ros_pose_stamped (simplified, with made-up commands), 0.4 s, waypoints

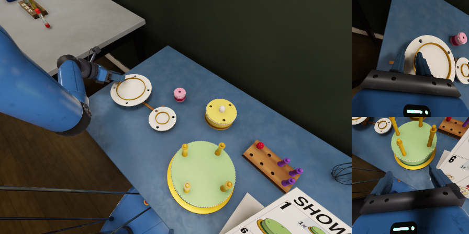R 227 -90 190, 42 57 -71, 81 -59 0, 94. L 254 618 76, 72 6 -69, 28 -94 20, 31. Base. Camera 224 -34 669, 23 46 -86, 88 -48 -2
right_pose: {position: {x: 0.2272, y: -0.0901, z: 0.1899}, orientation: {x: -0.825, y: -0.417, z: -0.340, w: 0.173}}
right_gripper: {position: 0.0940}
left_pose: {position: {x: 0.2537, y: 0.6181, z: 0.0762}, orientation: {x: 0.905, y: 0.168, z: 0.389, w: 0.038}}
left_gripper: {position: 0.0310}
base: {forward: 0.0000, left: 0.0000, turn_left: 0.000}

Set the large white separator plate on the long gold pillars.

right_pose: {position: {x: 0.2273, y: -0.0903, z: 0.1899}, orientation: {x: -0.825, y: -0.417, z: -0.341, w: 0.173}}
left_pose: {position: {x: 0.3083, y: 0.5187, z: 0.1255}, orientation: {x: 0.920, y: -0.039, z: 0.369, w: 0.128}}
left_gripper: {position: 0.0000}
base: {forward: -0.0001, left: 0.0001, turn_left: 0.000}
